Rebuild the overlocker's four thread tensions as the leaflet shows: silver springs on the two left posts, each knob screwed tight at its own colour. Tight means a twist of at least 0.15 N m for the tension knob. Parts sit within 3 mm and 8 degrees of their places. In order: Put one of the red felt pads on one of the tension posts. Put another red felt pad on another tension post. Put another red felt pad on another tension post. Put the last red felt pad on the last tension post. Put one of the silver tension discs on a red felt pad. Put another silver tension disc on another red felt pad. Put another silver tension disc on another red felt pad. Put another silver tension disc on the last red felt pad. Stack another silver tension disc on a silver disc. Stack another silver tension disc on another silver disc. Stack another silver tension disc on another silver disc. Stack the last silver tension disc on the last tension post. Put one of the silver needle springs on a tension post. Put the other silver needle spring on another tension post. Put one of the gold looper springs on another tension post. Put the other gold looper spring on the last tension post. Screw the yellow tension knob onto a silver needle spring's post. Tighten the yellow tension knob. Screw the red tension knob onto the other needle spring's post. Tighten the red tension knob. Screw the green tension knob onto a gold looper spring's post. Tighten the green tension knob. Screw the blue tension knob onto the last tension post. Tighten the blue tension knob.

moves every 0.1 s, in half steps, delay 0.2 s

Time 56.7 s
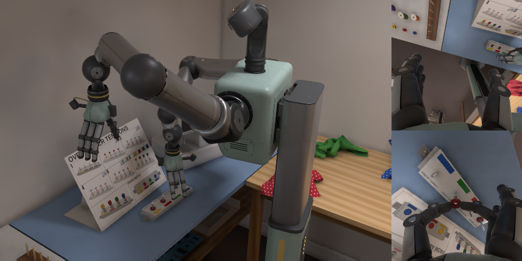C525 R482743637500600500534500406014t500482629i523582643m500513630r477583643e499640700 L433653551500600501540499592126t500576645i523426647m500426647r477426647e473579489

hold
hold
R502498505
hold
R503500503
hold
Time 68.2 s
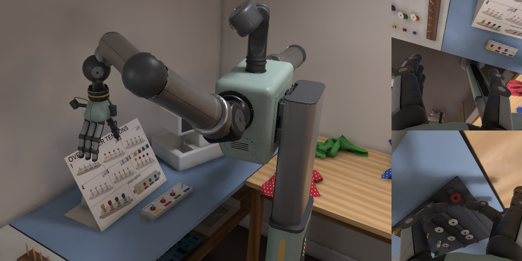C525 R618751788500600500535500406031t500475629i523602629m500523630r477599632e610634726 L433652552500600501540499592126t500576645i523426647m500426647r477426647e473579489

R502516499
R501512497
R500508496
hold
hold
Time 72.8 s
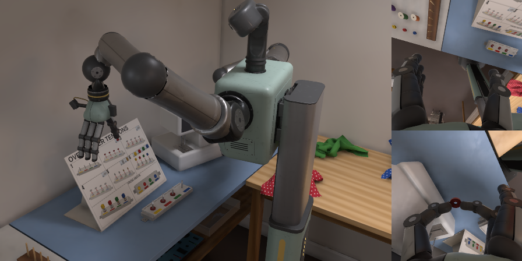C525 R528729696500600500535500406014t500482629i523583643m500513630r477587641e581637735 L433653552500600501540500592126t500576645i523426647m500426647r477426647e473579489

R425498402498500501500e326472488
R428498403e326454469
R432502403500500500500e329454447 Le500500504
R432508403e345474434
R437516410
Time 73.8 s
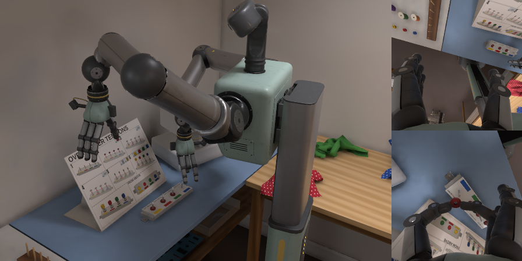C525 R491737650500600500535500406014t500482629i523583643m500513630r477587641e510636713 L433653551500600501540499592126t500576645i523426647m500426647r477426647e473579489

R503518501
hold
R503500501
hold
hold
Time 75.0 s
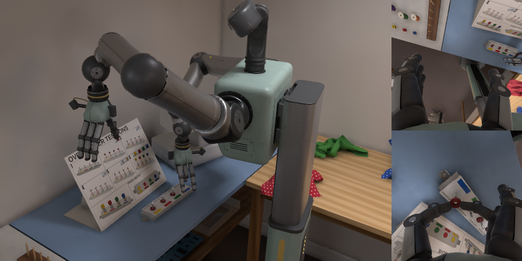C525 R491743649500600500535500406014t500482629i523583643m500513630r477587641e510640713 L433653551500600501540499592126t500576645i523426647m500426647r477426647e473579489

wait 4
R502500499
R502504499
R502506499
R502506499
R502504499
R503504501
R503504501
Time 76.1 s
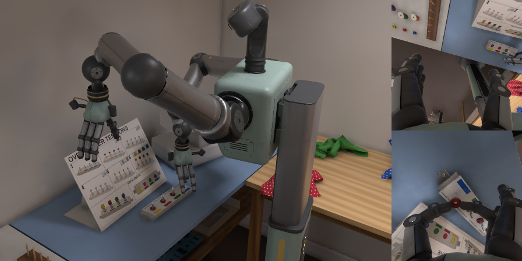C525 R491744649500600500535500406014t500482629i523583643m500513630r477587641e510641712 L433653551500600501540499592126t500576645i523426647m500426647r477426647e473579489

R501506502
R500506500
R502508499
R503508501e496498495
R503508501e496498495
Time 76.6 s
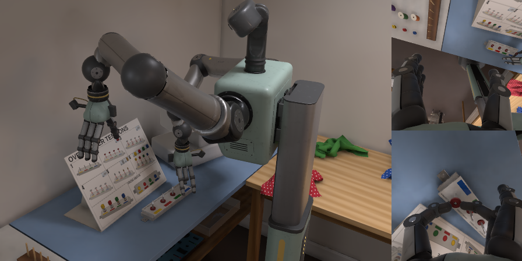C525 R491746649500600500535500406014t500482629i523583643m500513630r477587641e510642712 L433653551500600501540499592126t500576645i523426647m500426647r477426647e473579489

R503510501e499504498
R503510501e502510499
R503508501
R503508501
R503510501
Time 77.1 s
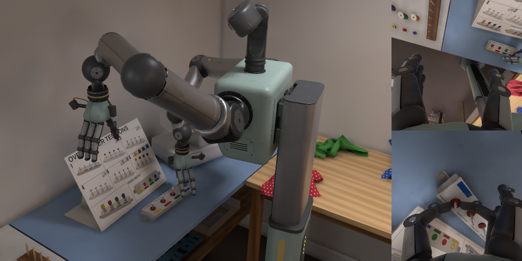C525 R491749649500600500535500406014t500482629i523583643m500513630r477587641e510643711 L433653551500600501540499592126t500576645i523426647m500426647r477426647e473579489

R502510499
R502510499
R503508501
R503508501
R503510501
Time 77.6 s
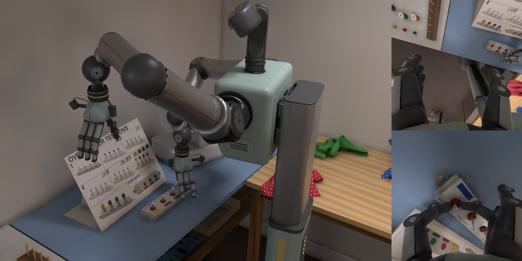C525 R491752649500600500535500406014t500482629i523583643m500513630r477587641e510645711 L433653551500600501540499592126t500576645i523426647m500426647r477426647e473579489

R503508501
R502506499
hold
hold
hold
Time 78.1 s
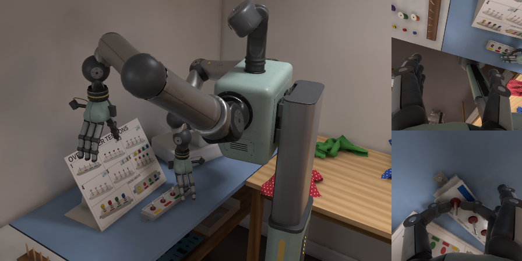C525 R491754649500600500535500406014t500482629i523583643m500513630r477587641e510646711 L433653551500600501540499592126t500576645i523426647m500426647r477426647e473579489

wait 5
Rt500502499i500499500m500497499r500502498
R503498501t500501500i500499500m500499500r500501500
Rt500499500i500501500m500501500
Ri500501500
Rt500498500m500502500
Rt500496500i500508495m500505500r500506496
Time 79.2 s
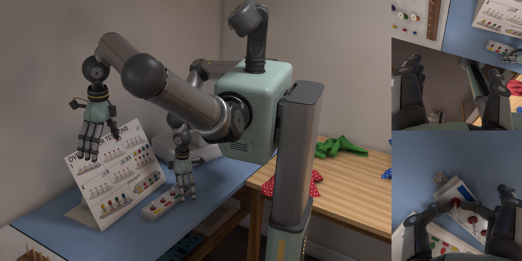C525 R491754649500600500535500406015t500481629i523583642m500514631r477587641e510646711 L433653551500600501540499592126t500576645i523426647m500426647r477426647e473579489

Rt500493500i500513492m500508500r500510492
Rt500492500i500513491m500510500
Rt500494500i500511492r500505496
Rt500497500i500508494r500505496
hold
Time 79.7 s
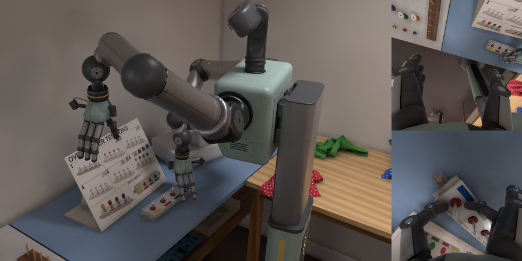C525 R491754649500600500535500406030t500475629i523595635m500522631r477594637e510646711 L433653551500600501540499592126t500576645i523426647m500426647r477426647e473579489

hold
Ri500501499r500504497
Rr500504497
Rr500504497
Rr500504496
R503490501
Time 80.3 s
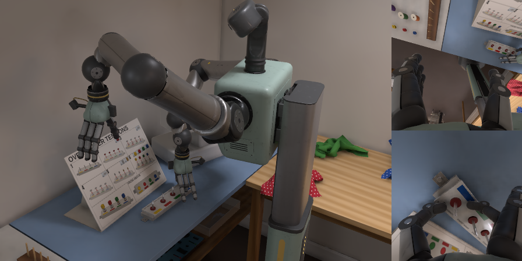C525 R491754649500600500535500406035t500473629i523601630m500525631r477599633e510646711 L433653551500600501540499592126t500576645i523426647m500426647r477426647e473579489

R503474501r500503497
R503448501500496500500
R503418503500490500500
R514406516500484500500
R537420549500480500500
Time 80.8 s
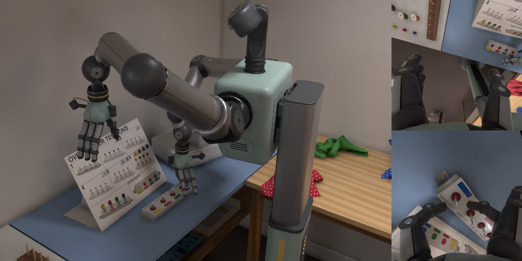C525 R491746649500600500537500407035t500473629i523601630m500525631r477602629e510643712 L433653551500600501540499592126t500576645i523426647m500426647r477426647e473579489

R559444579500476500500e587450566
R571466595500472500500
R576484600502472499500
R574494601502474499500
R575498598502474499500
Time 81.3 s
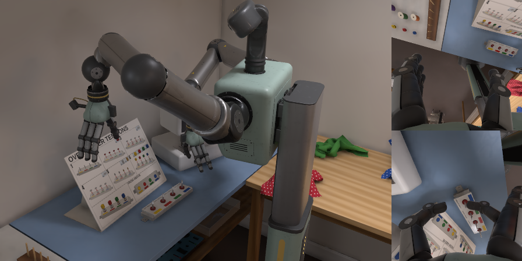C525 R506729670499600500559500419035t500473629i523601630m500525631r477602629e536628730 L433653552500600501540499592126t500576645i523426647m500426647r477426647e474579489

R579498598502474499500
R580498591500474500500
R586500589500472500500
R591500586502472499500
R594500576502474499500
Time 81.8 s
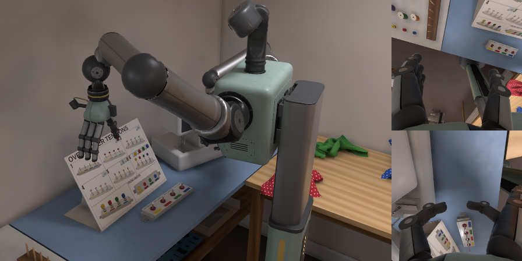C525 R525729693499600499575500434035t500473629i523601630m500525631r477602629e574630736 L433653552500600501540499592126t500576645i523426647m500426647r477426647e473579489

R596500573502474499500
R595500575502472499500e619494438
R595500580502472499500e596468441
R590498587502472499500e574464445
R580498591502472499500e556480455
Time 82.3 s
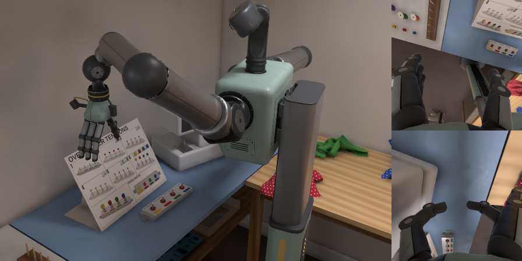C525 R550729715500600499589500455035t500473629i523601630m500525631r477602629e616634722 L433652552500600501540499592126t500576645i523426647m500426647r477426647e473579489

R577498597502472499500e537492466
R571500600502474499500
R567504599502474499500
R568510599502472499500e500498500
R567516599502472499500
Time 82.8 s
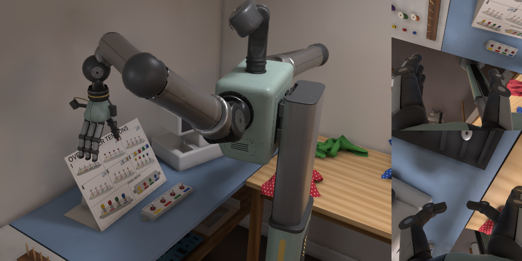C525 R573730744500600499598500482035t500473629i523601630m500525631r477602629e630627711 L433652552500600501540499592126t500576645i523426647m500426647r477426647e473579490

R566522598502474499500
R567524599502472499500
R568524599502472499500
R566522598502474499500
R565524596502474499500
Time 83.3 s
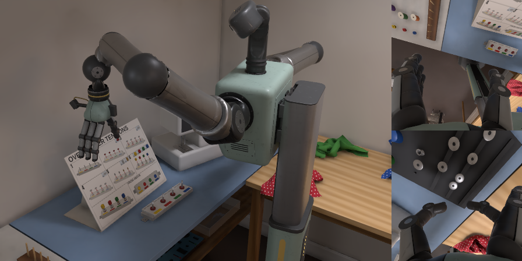C525 R589735769500600499600500505035t500473629i523601630m500525631r477602629e625627715 L433652552500600501540499592126t500576645i523426647m500426647r477426647e473579490

R563528592502474499500
R556534580502478499500
R540544559502482499500
R522546534502488499500
R509536511502494499500
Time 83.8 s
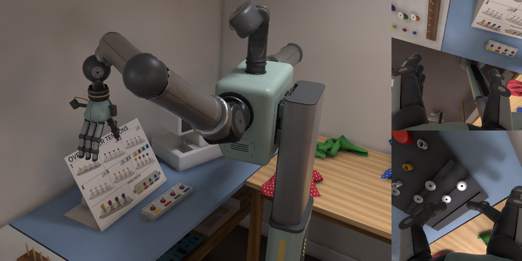C525 R606745795500600499596500529035t500473629i523601630m500525631r477602629e602635729 L433652552500600501540499592126t500576645i523426647m500426647r477426647e474579490

R504524498
hold
hold
hold
hold
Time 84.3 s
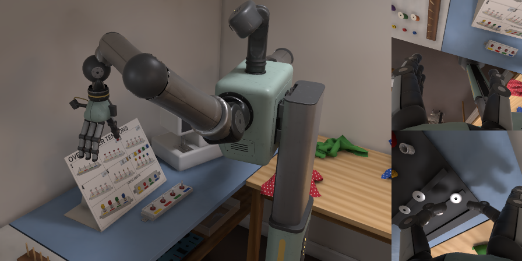C525 R608751797500600499595500532035t500473629i523601630m500525631r477602629e598639730 L433652552500600501540499592126t500576645i523426647m500426647r477426647e474579489

hold
R501498497
R500498496
R499498494
R500496496
hold
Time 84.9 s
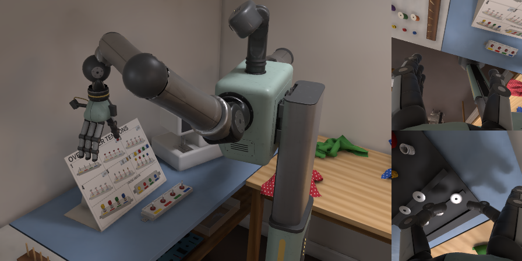C525 R607751797500600499595500532035t500473629i523601630m500525631r477602629e598639730 L433652552500600501540500592126t500576645i523426647m500426647r477426647e474579489

hold
hold
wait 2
R501506497e488498503 Le495490498
R501516497500502500500
R501520497501504502500
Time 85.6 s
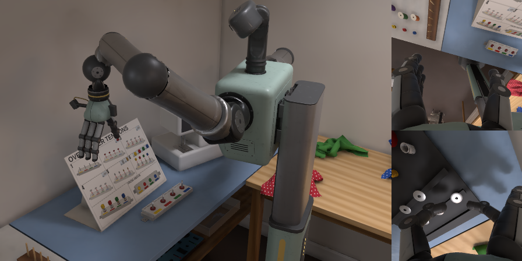C525 R607751797500600499595500532035t500473629i523601630m500525631r477602629e599638730 L433652552500600501540500592126t500576645i523426647m500426647r477426647e473579489

R504518498
R502512499502502499500
R499508498
hold
hold
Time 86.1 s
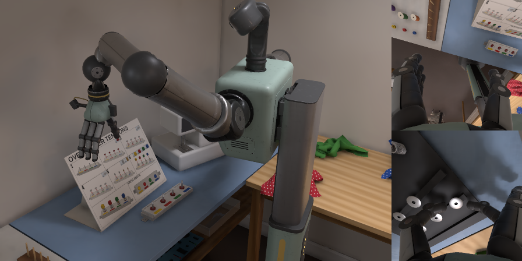C525 R607756797500600500596500529035t500473629i523601630m500525631r477602629e596640731 L433652552500600501540499592126t500576645i523426647m500426647r477426647e473578489

hold
Rt500504500m500496500
R501498497t500505500m500495500
Rm500495500
Rt500499500m500495500
Rm500495500
Rt500500499m500499499
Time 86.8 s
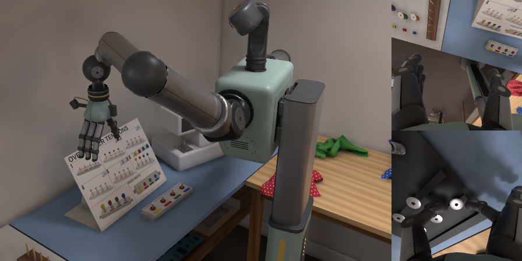C525 R607757797500600500596500529027t500476630i523601630m500521631r477602629e595641731 L433652552500600501540499592126t500576645i523426647m500426647r477426647e473578489

Rt500503498i500499501m500497498r500496503
Rt500504498i500496503r500494505
R501494497t500505498i500494505m500495498r500494505
R501490497i500493505r500494505
R501480497i500494505r500494505
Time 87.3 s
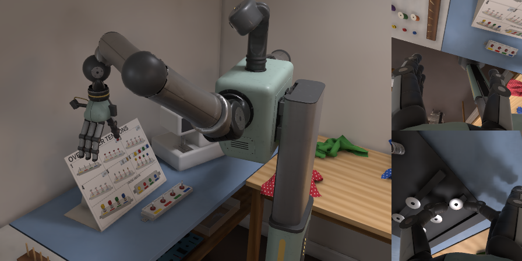C525 R607757797501600500596500529027t500475629i523600632m500519630r477600631e595641731 L433652552500600501540500592126t500576645i523426647m500426647r477426647e473578489

R502464499i500493505r500493505
R495444489t500503499i500494504m500496499r500493504
R483426466500502500500t500502500i500498502r500494504
R477436460498504501500t500501501i500513490m500500502r500513490
R486466473t500504501m500497502
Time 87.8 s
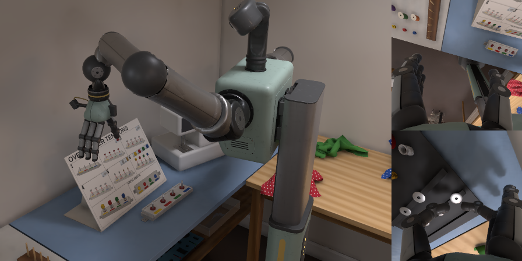C525 R607750796500600500596499529018t500479628i523590639m500514629r477590639e600635730 L433652552500600501540500592126t500576645i523426647m500426647r477426647e473578489

Rt500505501
Rt500505500m500496500
Rt500505500m500495500
Rt500504500m500495500
Rt500504500m500495500
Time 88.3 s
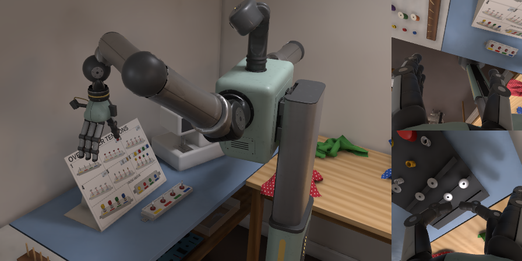C525 R604742791500600500596500528010t500483629i523602630m500511630r477602629e608630727 L433652552500600501540500592126t500576645i523426647m500426647r477426647e473578489

Rt500504500m500496500
Rt500499500m500506500
Rt500495500m500511500
Rt500491500m500514500
Rt500489500m500513500
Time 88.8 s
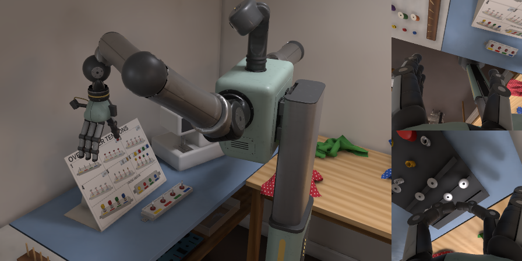C525 R604742791500600499596500528003t500487629i523603629m500508630r477603629e608630727 L433652552500600501540499592126t500576645i523426647m500426647r477426647e473578489

Rt500488500m500512500
Rm500508500
hold
hold
Rt500499500
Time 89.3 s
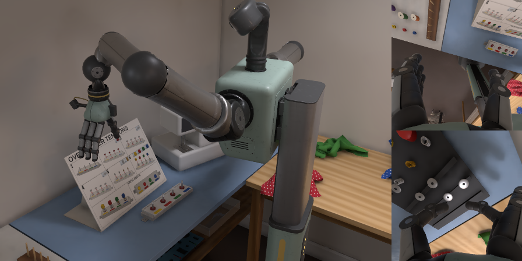C525 R604742791500600499596500528032t500475629i523603629m500524631r477603629e608630727 L433652552500600501540500592126t500576645i523426647m500426647r477426647e473578489

hold
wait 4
R507508506m500499500
R514520516500502500500
R516530521502504499500
R517536523503504501500
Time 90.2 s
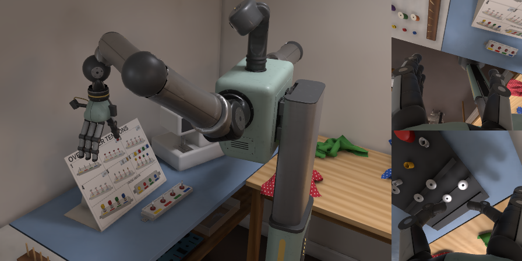C525 R605743792500600499596500527036t500472629i523603629m500526631r477603629e607630727 L433652552500600501540499592126t500576645i523426647m500426647r477426647e473578489

R513530514
R506520504
R502508499
hold
hold
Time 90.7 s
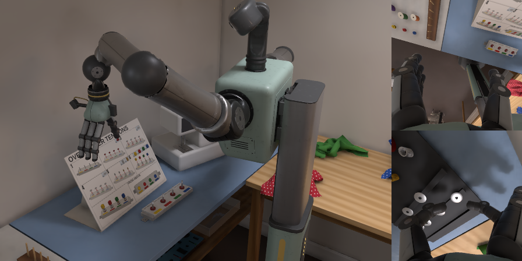C525 R607751797500600500597500525035t500472629i523603629m500525631r477603629e598637730 L433652552500600501540500592126t500576645i523426647m500426647r477426647e473578489

hold
hold
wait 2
R502506499500496500500
R502514499500492500500
R501518497500492500500
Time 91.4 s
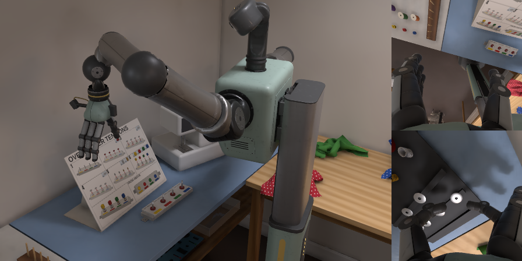C525 R608752797500600500596500526035t500472629i523603629m500525631r477603629e598637730 L433652552500600501540499592126t500576645i523426647m500426647r477426647e473578489

R501518497500492500500
R501514497
R501508497
hold
hold
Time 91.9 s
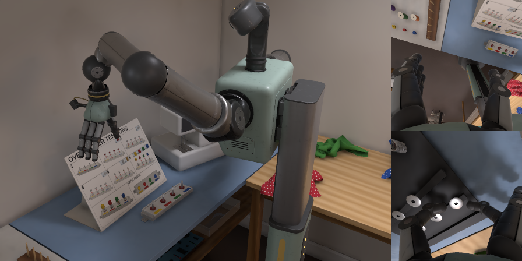C525 R607756797500600499595500532035t500472629i523603629m500525631r477603629e596640731 L433652552500600501540500592126t500576645i523426647m500426647r477426647e473578489

hold
Rt500504500m500497500
Rt500505500m500495500
Rt500500501m500495500
Rt500499500m500495500
Rm500495500
Rm500495500
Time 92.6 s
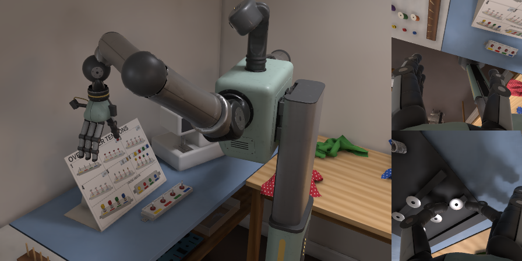C525 R607757797500600500595500532029t500474629i523603629m500521631r477603629e595641731 L433652552500600501540499592126t500576645i523426647m500426647r477426647e473578489

Rt500502499m500499499r500499501
Rt500505498i500497503m500496497r500495504
R500496496i500494505r500494505
R501492497t500506498i500494505m500494497r500494505
R501480497i500494505r500494505
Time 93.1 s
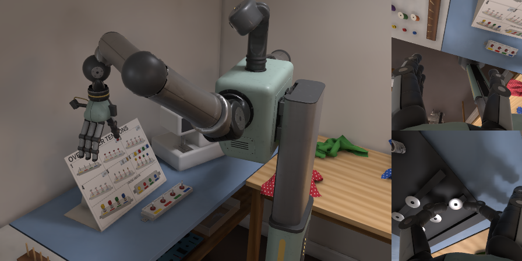C525 R608757797500600500595500531028t500474629i523601630m500519631r477600631e595641731 L433652552500600501540500592126t500576645i523426647m500426647r477426647e473578489

R502462499t500505498i500494505r500494505
R494442487502500499500i500494505m500496499r500493505
R482426469502502499500t500502500i500496503
R477436460t500501501i500509492m500500502r500510491
R489466474t500504501i500511491m500498502
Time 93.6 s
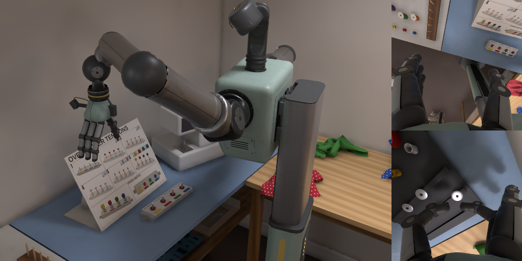C525 R606745794500600501595499530016t500479628i523592638m500513628r477590639e604632728 L433653552500600501540500592126t500576645i523426647m500426647r477426647e473578489

R497492493498500501500t500505501m500497502r500511491
Rt500506500m500496501
Rt500505500m500496500
Rt500505500m500495500
Rt500504500m500495500
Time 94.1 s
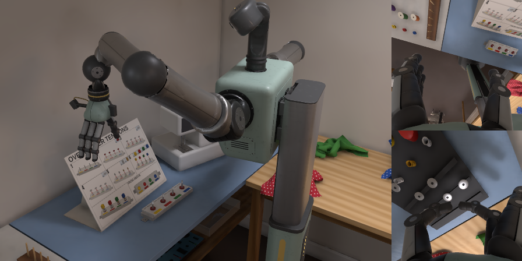C525 R604742792500600500595500530009t500484629i523603629m500510631r477602629e608629726 L433652552500600501540500592126t500576645i523426647m500426647r477426647e473578489

Rt500504500m500496500
Rt500499500m500506500
Rt500495500m500511500
Rt500491500m500514500
Rt500489500m500513500
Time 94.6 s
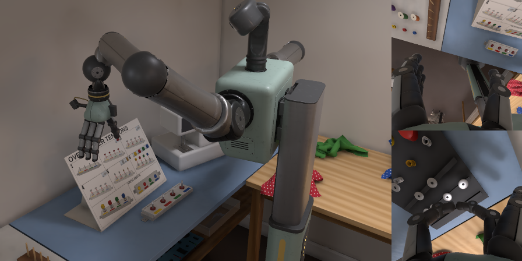C525 R604741791500600500595500530003t500487629i523603629m500508630r477602629e608629726 L433652552500600501540499592126t500576645i523426647m500426647r477426647e473578489

Rt500488500m500512500
hold
hold
hold
Rt500499500
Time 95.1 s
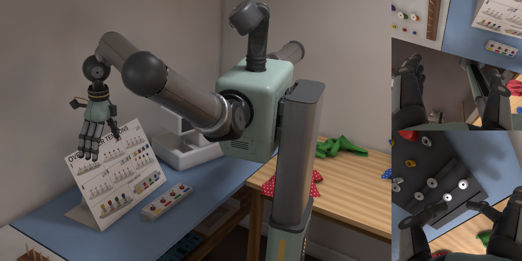C525 R604741791500600500595500530033t500474629i523603629m500525631r477602629e608629726 L433652552500600501540499592126t500576645i523426647m500426647r477426647e473578489

hold
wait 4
R503504503500508500500m500499500
R509512509500518500500
R510518513500534500500
R513522514500546500500
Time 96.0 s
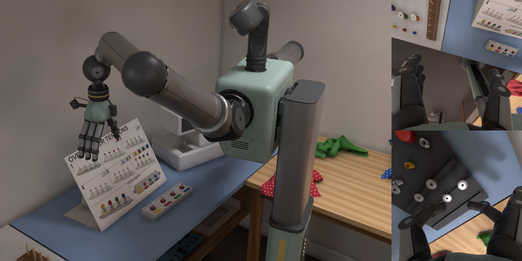C525 R604742792500600500596500526036t500472629i523603629m500526631r477602629e608630727 L433652552500600501540499592126t500576645i523426647m500426647r477426647e473578489

R513524514500544500500
R510522513500532500500
R505520506503518501500
R504516500
R504508498
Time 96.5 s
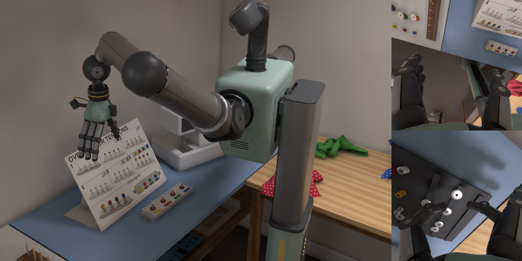C525 R607750797500600500600500491035t500472629i523603629m500525630r477602629e599636730 L433652552500600501540499592126t500576645i523426647m500426647r477426647e473578489

hold
hold
hold
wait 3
R501506497
R501514497
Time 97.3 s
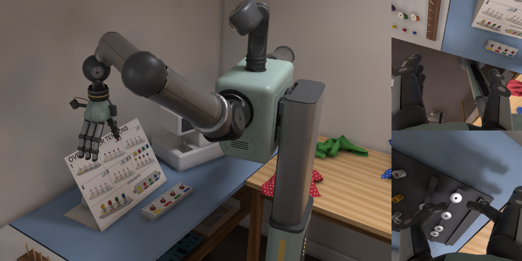C525 R608751797500600501600500491035t500472629i523603629m500525630r477602629e599636730 L433652552500600501540500592126t500576645i523426647m500426647r477426647e473578489

R499518498
R499518498500500500500
R501514497
R501508497
hold
